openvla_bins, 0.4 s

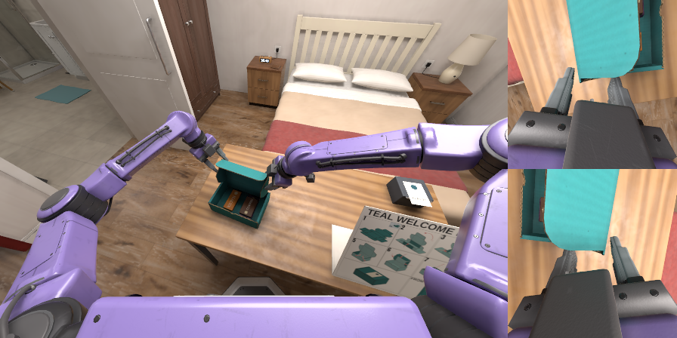R 58 43 636, -33 34 88, 6 -92 38, 50. L -138 -21 685, 44 59 68, -63 74 -23, 51. Base. Head 0 52. Camera 717, 0 -62 -79

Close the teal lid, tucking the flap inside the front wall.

113 164 130 159 131 97 137 120 167 128 164 148 142 137 128 128 128 128 128
